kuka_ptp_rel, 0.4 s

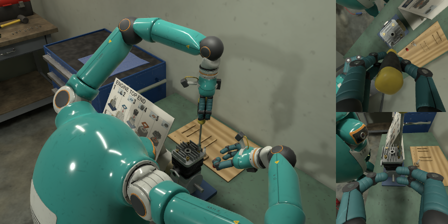R joints 8 105 6 121 -22 62 -168, 319 -217 288, -7 83 -56, 100 7 -1, 16, tips 0 -17 129, 12 16 130, -12 16 131. L joints 147 27 -90 78 -42 89 123, 346 -109 392, -3 0 -100, 71 71 -2, 15, tips 0 16 145, 12 -19 146, -12 -13 146. Torso joints 466. Base. Camera -285 -659 1017, 52 61 -60, 76 -65 0

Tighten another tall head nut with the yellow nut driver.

R: GRIP(15.7)
L: PTP_REL {A1 -0.20, A2 0.01, A3 -0.11, A4 0.44, A5 -0.17, A6 -0.45, A7 0.16}
L: GRIP(0.3)
